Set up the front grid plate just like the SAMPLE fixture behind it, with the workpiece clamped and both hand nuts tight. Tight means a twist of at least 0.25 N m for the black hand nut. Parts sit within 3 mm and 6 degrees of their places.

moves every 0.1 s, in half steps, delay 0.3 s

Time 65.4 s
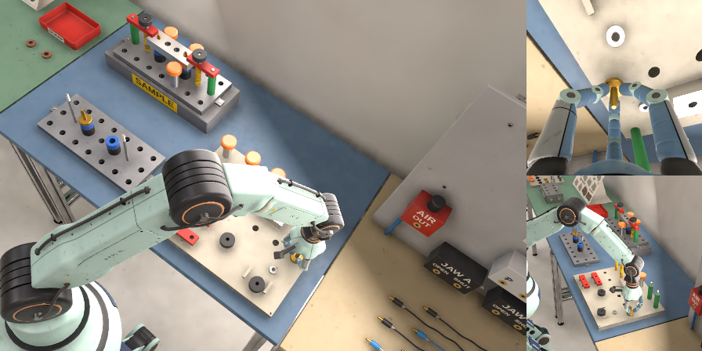C559 R568781354500600500497500600017t500484646i514508646m485509646e498667338

Rt500499500i498499500m504498500
Ri501500500m504497500
Rt500505498i494496497m505497497
R502498499t500513494i484491490m514492490
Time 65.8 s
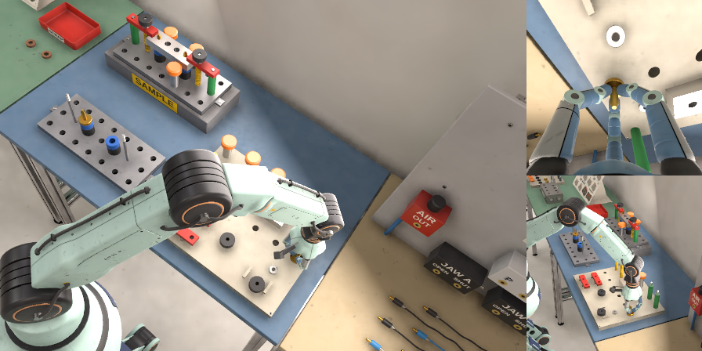C559 R568781354500600500497500600010t500487647i511507647m488507646e498667338

R499492498t500516492i480489487m518490487
R499482498m517490488
R500474500
R500472500
R500476500t500516491i480488486m519489487
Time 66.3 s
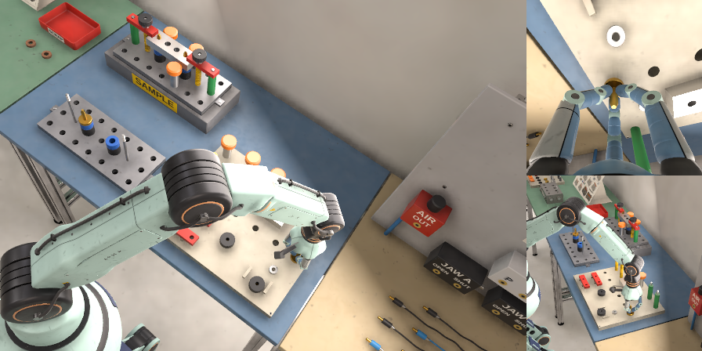C559 R568780354500600500497500600006t500488646i510505646m491506646e498666338

R500484500t500518489i477487483m521487484
Rt500520488i475486481m523486482
hold
hold
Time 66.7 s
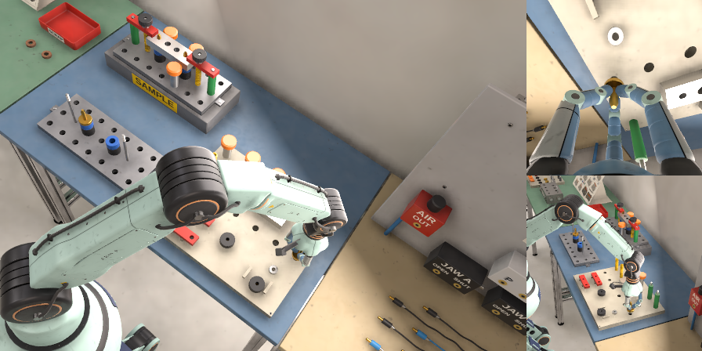C559 R568774354501600500497500600006t500489646i509505646m491506646e496664338

R487478506
R472458515
R446450531498500501500
R427456542
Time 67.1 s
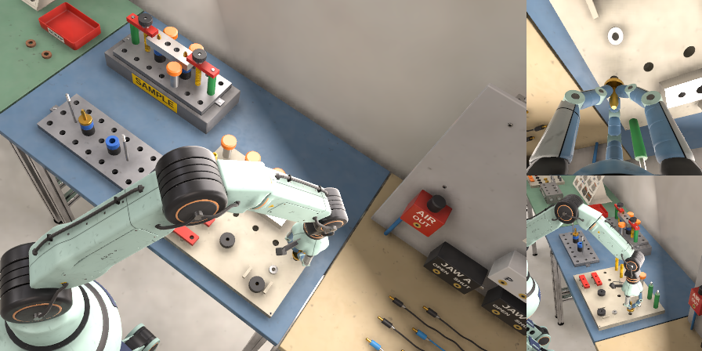C559 R568774354500600500497500600005t500489646i509506646m491506646e496663338

R414460548
R410464549
R406468551
R405472552
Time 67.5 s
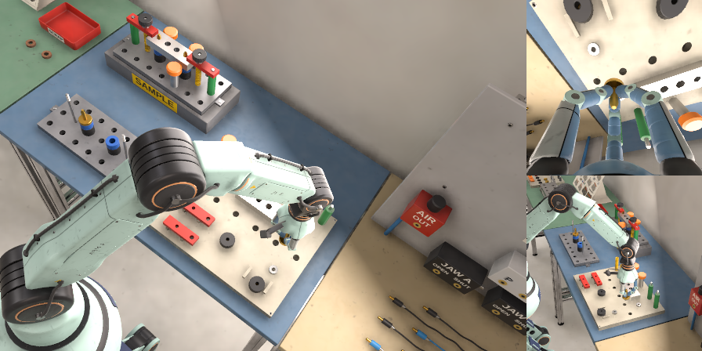C559 R555764362500600500497500600005t500489646i509506646m491506646e487655339

R408474550
R408474553
R409474552
R406474551
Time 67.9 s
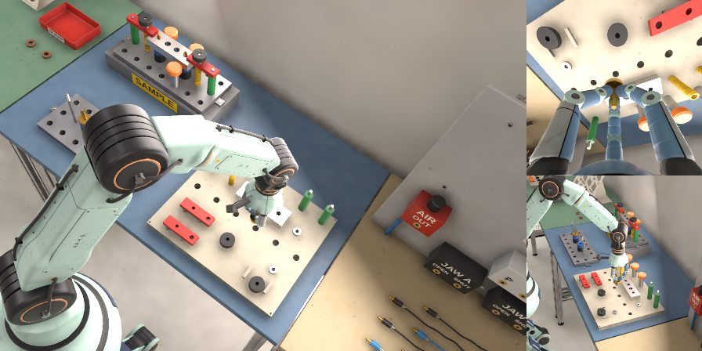C559 R537758371501600500497500600005t500489646i509506646m491506646e472645341

R406474551
R406474551501500504500
R408474553
R408474553
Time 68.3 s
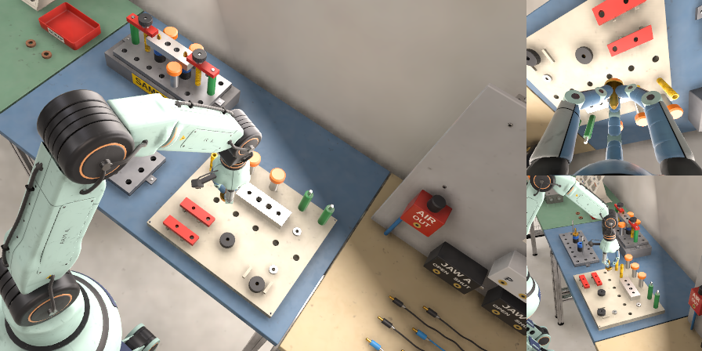C559 R515752384501600499497501600005t500489646i509506646m491506646e459639341

R409476552
R409474552
R409474552
R408474553
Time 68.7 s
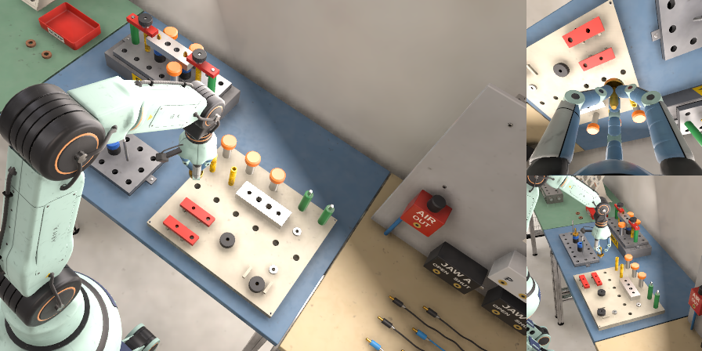C559 R497747394500600499497501600005t500489646i509506646m491506646e449636340

R408476553
R408476553
R408480553
R408488553500500503500
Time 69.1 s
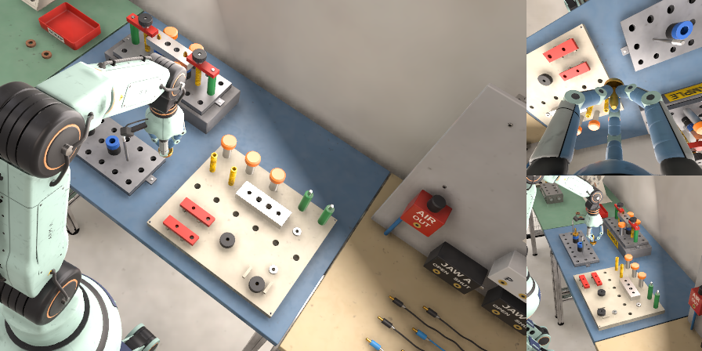C559 R475741407500600499496501600005t500489646i509506646m491506646e443634339

R409506555
R412528552
R423554544
R439574535
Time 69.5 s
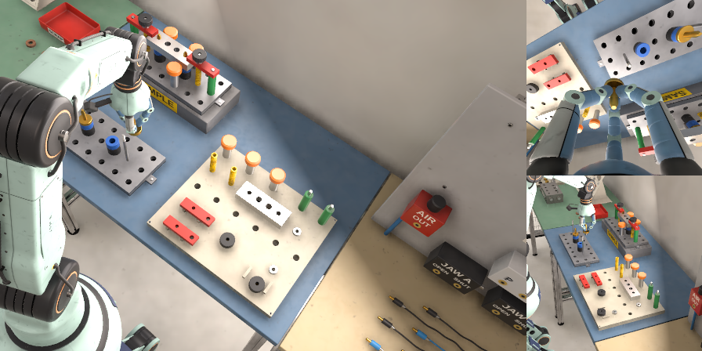C559 R454738419499600499496501600005t500489646i509506646m491506646e440635342

R463582524t499520488m522486483
R482578513
R493558505
R498538501
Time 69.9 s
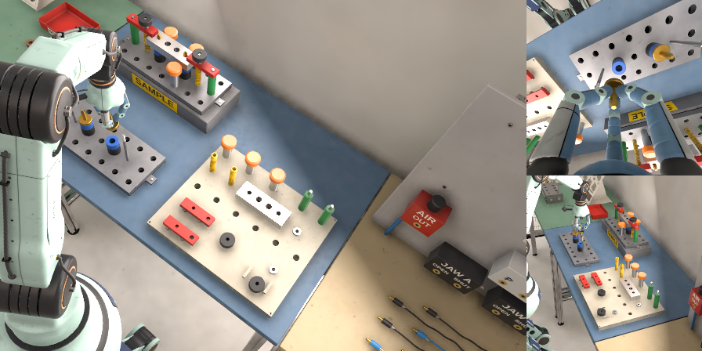C559 R439750427499600499496501600005t500489646i509506646m491506646e437639353

R500518500
hold
R502500499
hold
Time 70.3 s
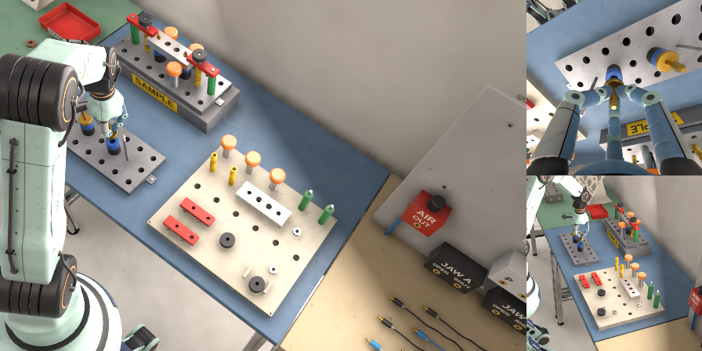C559 R438762428498600499496501600005t500489646i509506646m491506646e437643361

R500500500
hold
R500500500
R500502500
R500508500499500498500
R500518500
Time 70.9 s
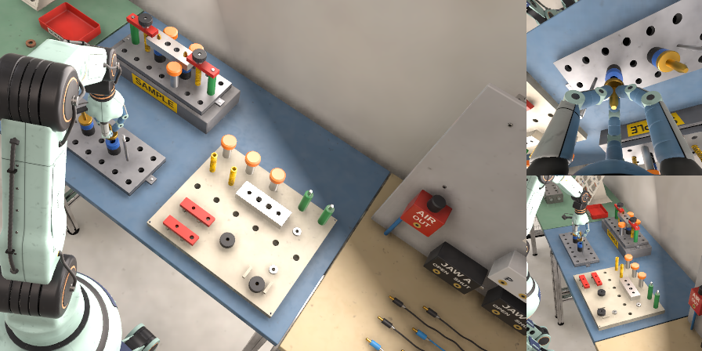C559 R438762428498600499496501600005t500489646i509506646m491506646e437643361

R498520501
R500516500
R500512500t499520487i475486481m522487483
R500514500
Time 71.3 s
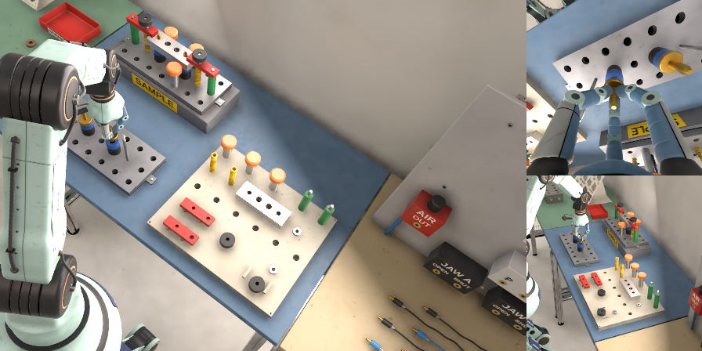C559 R438764428499600499496501600005t500489646i509506646m491506646e437644363

R500514500t499520488m522487484
R500510500
R500504500
Rt499520488
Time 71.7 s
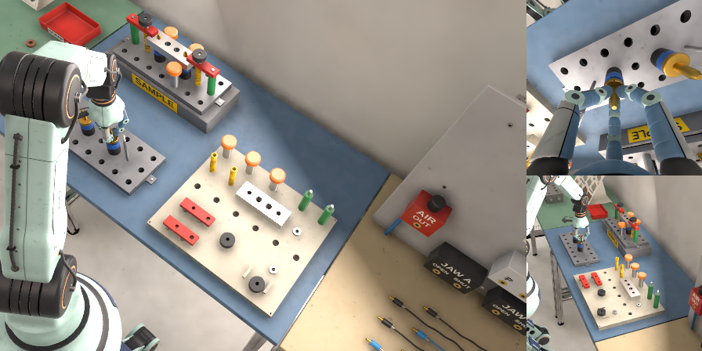C559 R438767428499600499496501600005t500489645i509506646m491506646e437645365

Rt499520488
Rt499520488
Rt499520488
R500502500t499510495i487492492m512493493
Rt500499500i499500500m501500500
Rt500498500i502501500m498501500
Rt500496500i503502500m497502500
Rt500491500i509505500m492504500
Rt500491500i509505500m491505500
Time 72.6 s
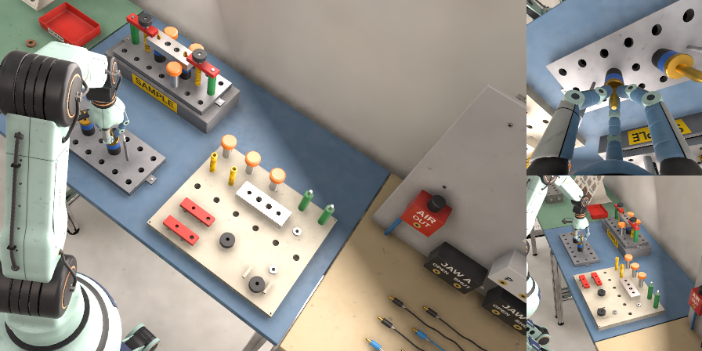C559 R438769428499600499496501600007t500488646i509506646m490506646e437646365

Ri507503500m494503500
Ri503501500
R500486500t500500501
R500464500
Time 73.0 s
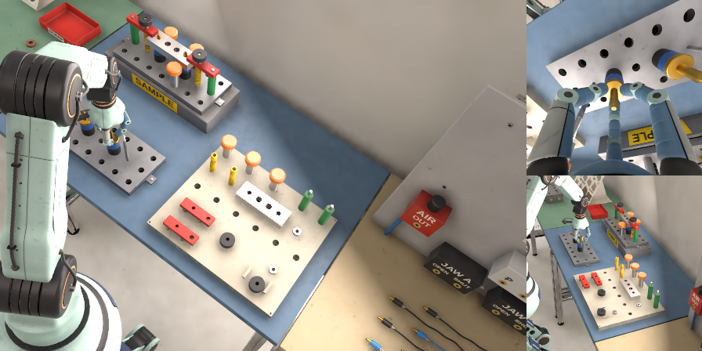C559 R438769428499600499496501600023t500480646i517511646m483510646e437646366

R504438499
R508416497m500500501
R517404496
R528400495500502500500
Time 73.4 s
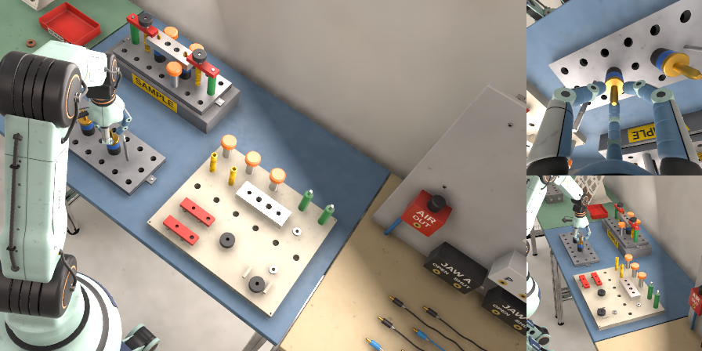C559 R438767428499600499496501600029t500478646i519512646m481511646e437644364

R544408493
R559418493498504501500
R574436490
R588454487499504498500
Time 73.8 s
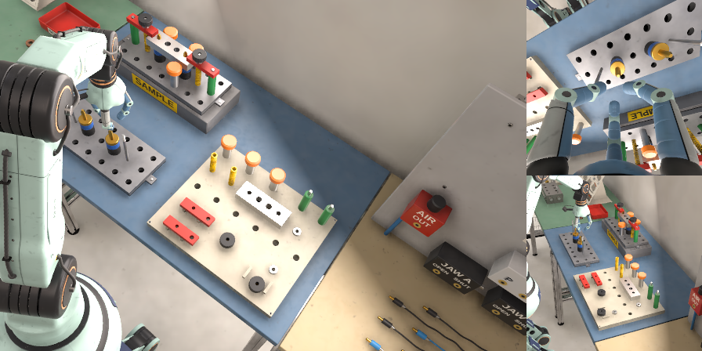C559 R442746427499600499497501600029t500478647i519512646m481511647e437638353

R597476485500506497500
R603492486500506497500
R604506485499506498500
R603516486499506498500
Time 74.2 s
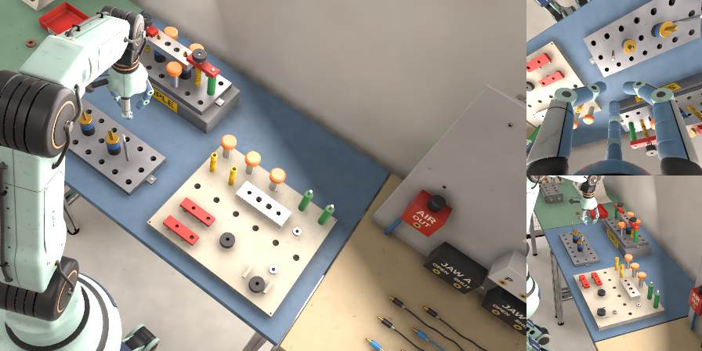C559 R457731425498600499500501600028t500478647i519512646m481511647e440636346

R601526487500506497500
R596536486500504497500
R593548486500504497500
R584562487500504497500
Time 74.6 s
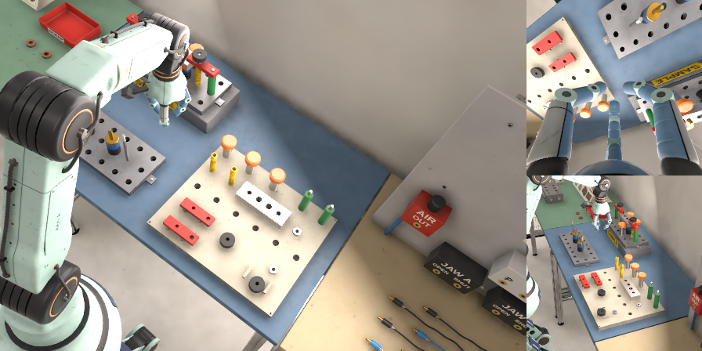C559 R480732422499600499504501600028t500478647i519512646m481511647e446638348

R567574492502504499500
R553584495502504499500
R537586496
R519576499
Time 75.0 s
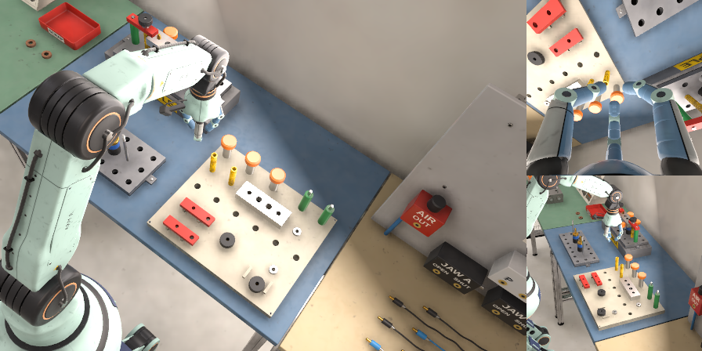C559 R500742419499600500507500600028t500478647i519512646m481511647e455643353

R507564500
R502546499
R499532498
R500522500
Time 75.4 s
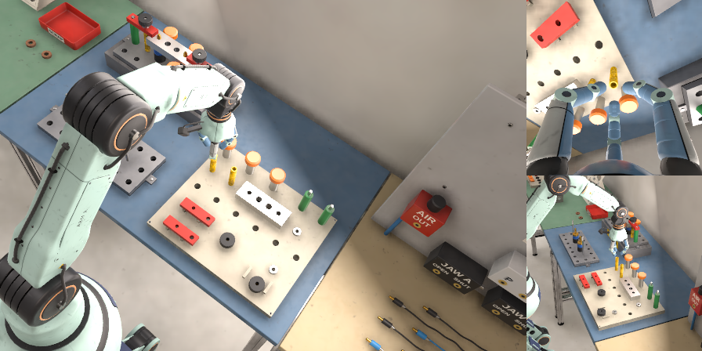C559 R508759418499600500509500600028t500478647i519512646m481511647e463649359

R500512500
R500506500
hold
hold
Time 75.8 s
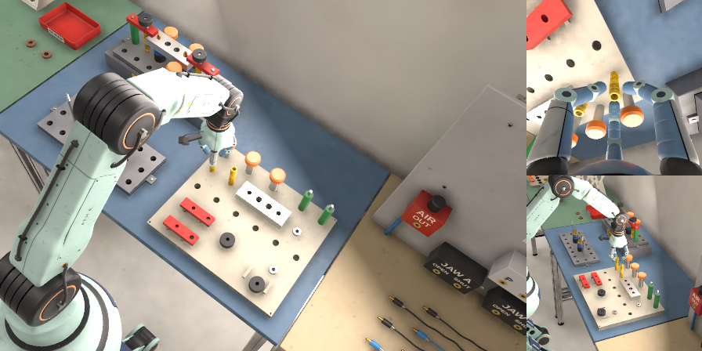C559 R508767417500600500509500600028t500478647i519512646m481511647e465652362

hold
Rt500506500i497498501m505497500
hold
Rt500506500i496497500m505497500
Rt500506500i495497500m505497500
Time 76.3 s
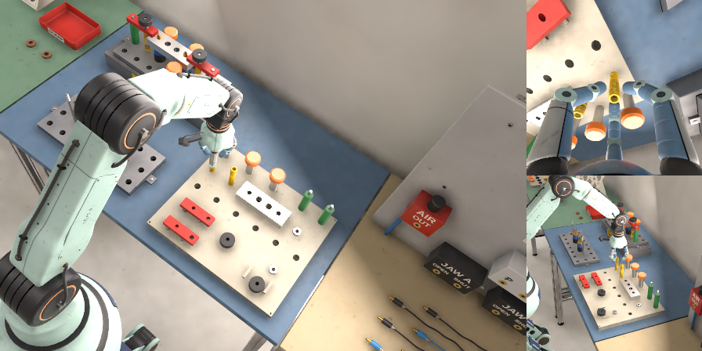C559 R508768417500600500509500600028t500478647i519511646m481511647e465652362

Rt500506500i495497500m505497500
Rt500504500i495497500m506497500
Rt500503498i496498498m505497497
Rt500507496i491495495m510494494
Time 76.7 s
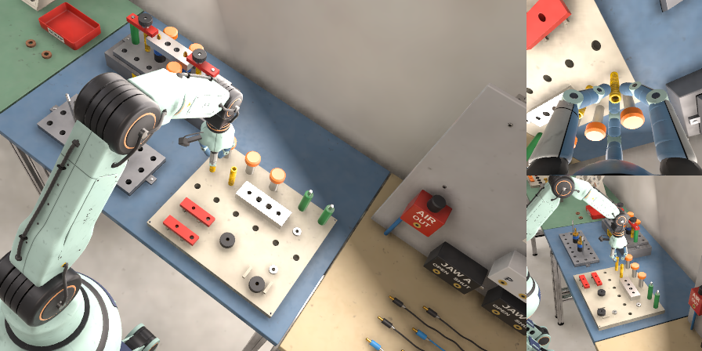C559 R508768417500600500509500600015t500486647i515509647m487508648e465652362

R500498500t500512493i486492491m514491490
R500492500i486492491m515491490
R500484500
R500476500m515491491
R500470500i487493493
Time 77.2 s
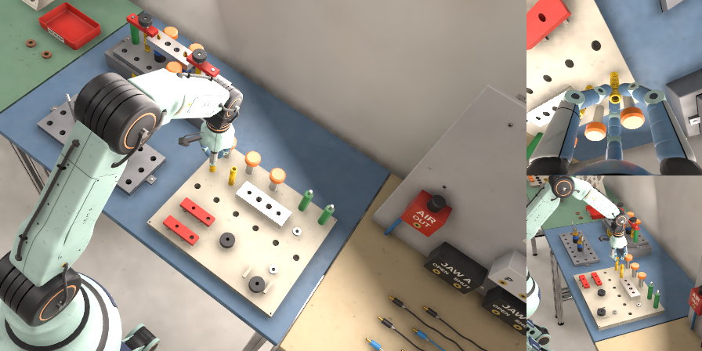C559 R508768417500600500509500600012t500487647i513507647m488507647e465652362

R500468500
R500474500
R500480500
R500488500
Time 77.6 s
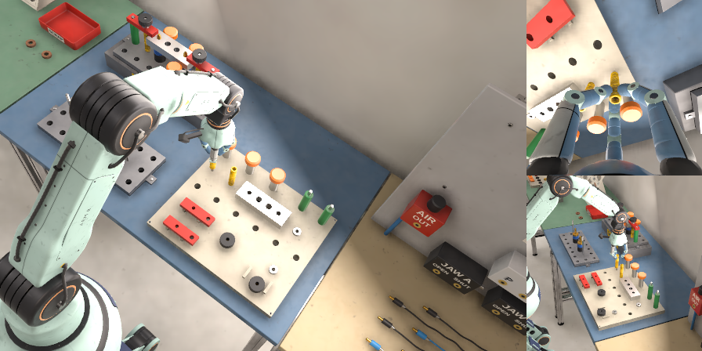C559 R508763417500600500509500600011t500488646i513507646m488507647e464650360

R498494501
hold
R500500500
hold
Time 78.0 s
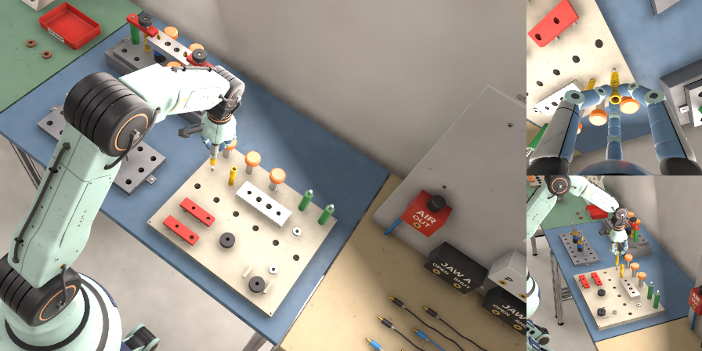C559 R508759417500600500509500600011t500488646i513507646m488507647e463649359

hold
R482486505500498500500
R459470512500494500500
R432462521500490500500
R414462527500488500500
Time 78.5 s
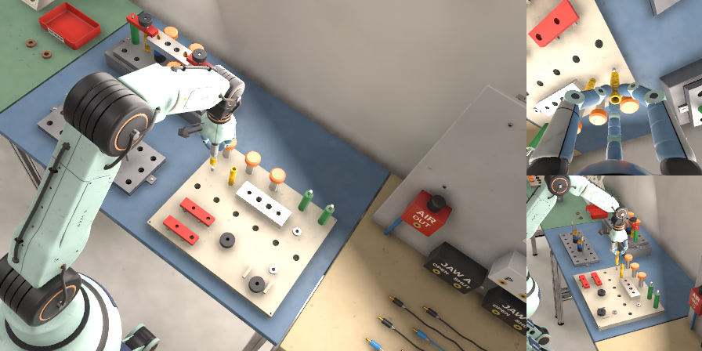C559 R508758418500600500509500600011t500488646i513507646m488507647e463649359

R403464529500486500500i486494493m514490491
R401468530500486500500
R401468530500484500500
R400468531500484500500
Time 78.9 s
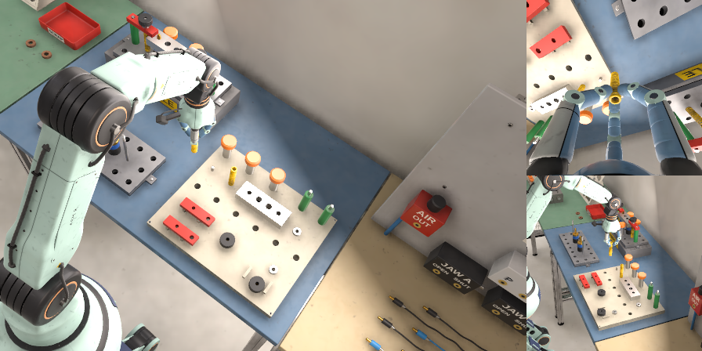C559 R492750423500600500501500600011t500488646i513507646m488507647e455645357

R400470531500486503500
R400470531500486503500
R401470530501484502500
R400470531501484502500i488493493m516492491
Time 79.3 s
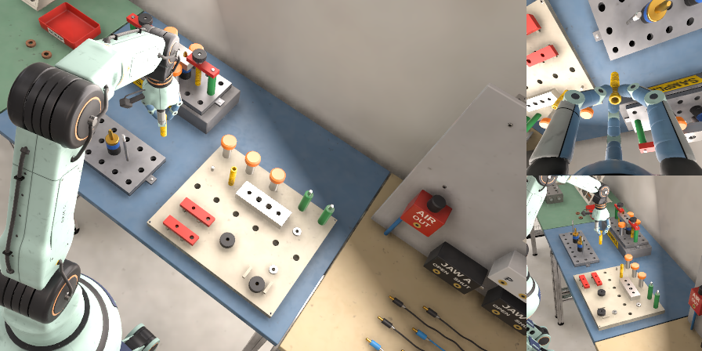C559 R470743430501600500490500599011t500488646i512508646m487507647e447641355

R401472530500486500500
R400472531500486500500
R398472533501484502500
R401474530501484502500
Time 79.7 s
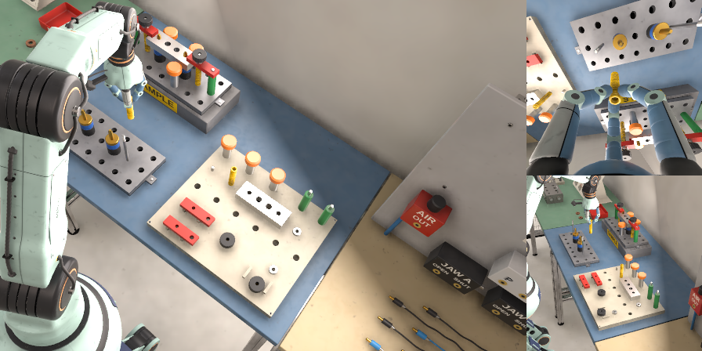C559 R449737436501600501479500598011t500488646i512508646m487507647e440640355

R398478533501484502500
R400486531501486502500
R412498528500488500500
R428512524500488500500
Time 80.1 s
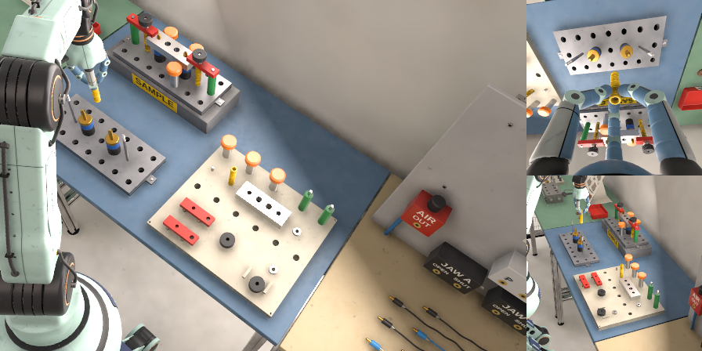C559 R426731444501600501467499594011t500488646i512508646m487507647e433641359

R456522514
R482524505
R496516501
hold
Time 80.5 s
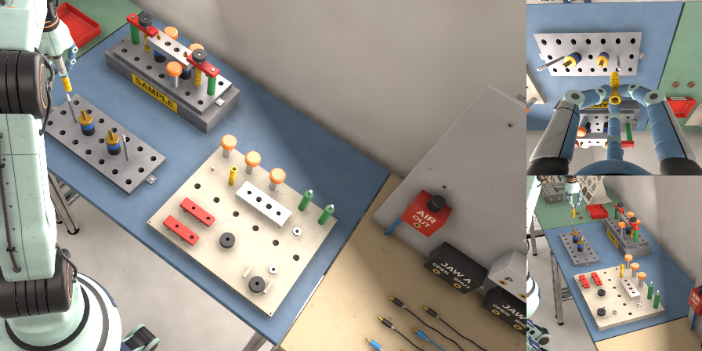C559 R409732449502600501459500591011t500488646i512508646m487507647e426645365

R500500500501498502500t499510495i489492493
hold
hold
R500502500
